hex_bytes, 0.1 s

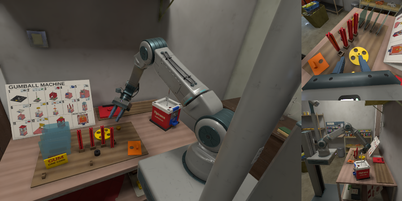R -170 498 720, -39 70 -60, -85 -3 52, 42. Base. Camera 615, 4 45 89, 100 -9 0

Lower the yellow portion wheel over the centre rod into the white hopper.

81385E8D87758218C19DD800800800
